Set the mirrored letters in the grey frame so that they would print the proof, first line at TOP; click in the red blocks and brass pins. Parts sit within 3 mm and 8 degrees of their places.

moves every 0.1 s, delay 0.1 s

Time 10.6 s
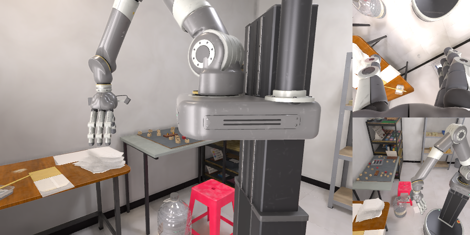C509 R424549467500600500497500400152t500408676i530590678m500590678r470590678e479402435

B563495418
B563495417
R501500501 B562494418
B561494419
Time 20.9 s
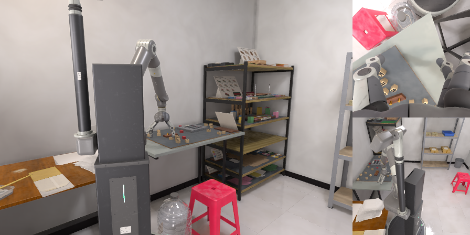C509 R471592631499600496400499497135t500419676i530624657m500577678r470624657e454450569

R478503559490539504500t500507500m500488500
R478503558491539505500t500507500m500487500
R479503558493540507500t500507500m500488500
R479503558494540508500t500508500m500488500
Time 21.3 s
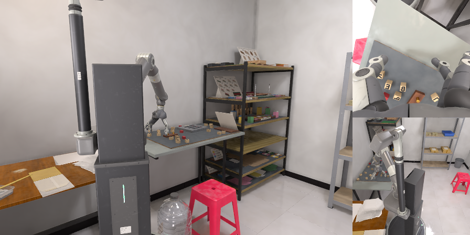C509 R461593656487598483416499554112t500428676i530624657m500563678r470624657e450468589

R480503556495540509500t500508499m500488500
R480503556497540510500t500509500m500488500
R481503555499540511500t500509500m500488500
R481503554501540511500t500510500m500488500
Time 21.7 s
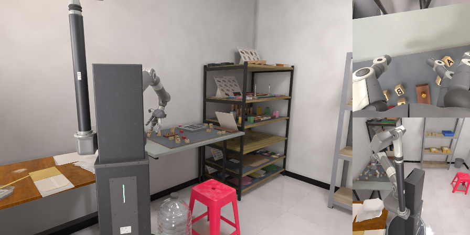C509 R451594681466593489464498593089t500436676i530625657m500548678r470624657e451490601

R482503550502537510500t500510500m500488500
R483504545504533509500t500510500m500489500
R488506534504525507500t500511500m500495500
R493506523503517504500t500512500m500496500
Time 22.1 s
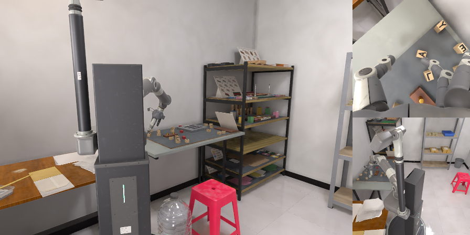C509 R442595704453587512519497598064t500447676i530625657m500534678r470624657e451501605

R497506512503509502500t500512500
R500504504t500512500
R502501501502501500500t500502499m500496499
Rt500509498i500498502m500485496r500498502
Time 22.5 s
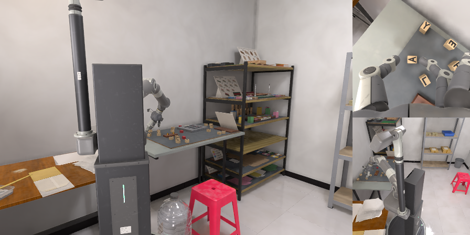C509 R439598710452585522534496594047t500460676i530625657m500531678r470624657e451503606

Rt500502500i500500499m500499500r500500499
Rt500509499i500498501m500492498r500498501
Rt500503501i500502498m500508502r500502498
Ri500503497r500503497
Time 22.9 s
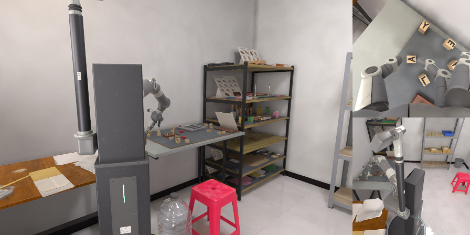C509 R440598710452585523535495594035t500465675i530621660m500524677r470621660e451502606

Ri500503497r500503497
Ri500505496r500505496
hold
Ri500505496r500505496
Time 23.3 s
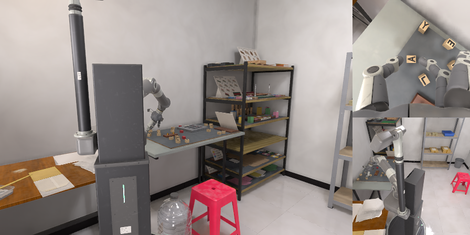C509 R440598710452585523535495594039t500468676i530619662m500530678r470619662e451502606

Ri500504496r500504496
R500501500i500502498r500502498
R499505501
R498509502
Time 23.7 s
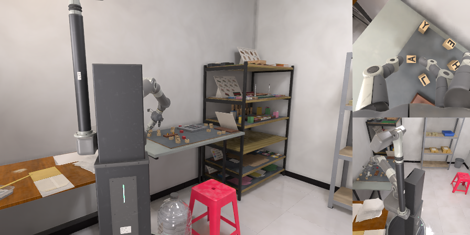C509 R440598710452585523535495594039t500468676i530624657m500530678r470624657e451502606

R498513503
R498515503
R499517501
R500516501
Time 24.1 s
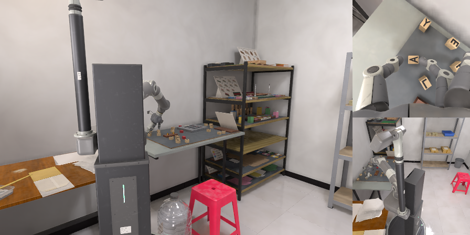C509 R439604711452585523535495594039t500468676i530624657m500530678r470624657e451507607

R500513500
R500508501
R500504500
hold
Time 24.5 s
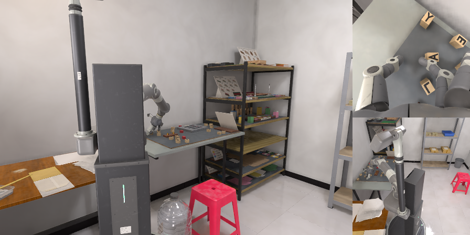C509 R439609712452585523535495594039t500468676i530625657m500530678r470624657e451511608

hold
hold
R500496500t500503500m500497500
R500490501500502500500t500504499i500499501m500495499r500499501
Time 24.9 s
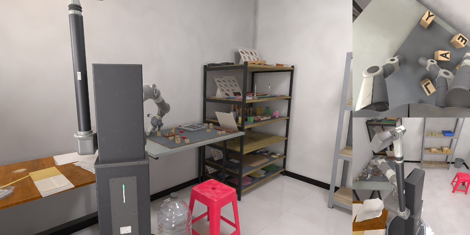C509 R439610712452585523535495594039t500468676i530625657m500530678r470624657e451512608

R500480504500509500500t500502500i500500499m500498500r500500499
R500473508500517500500t500505499i500499501m500494499r500499501
R501475513500527500500t500501500i500501499m500501501r500501499
R501484517500535500500
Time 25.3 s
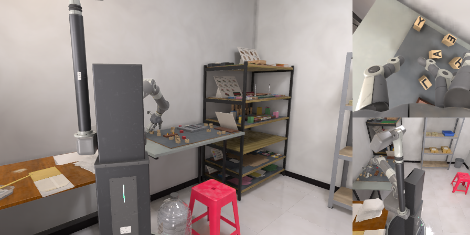C509 R439602714455584529548495588032t500471676i530624657m500526677r470624657e450502606

R500492519500538500500
R501495519500539499500t500499500m500501500
R501498518500536499500
R500499518500533499500
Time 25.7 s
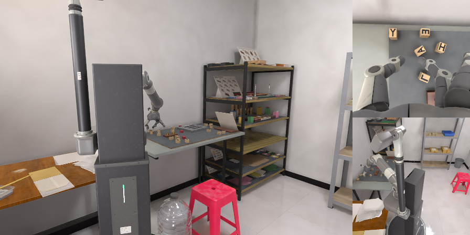C509 R440597722477585548587496549032t500471676i530625657m500527678r470625657e437491604

R500502517500531499500
R499502517500529499500
R499504516500526499500
R499507513501521498500
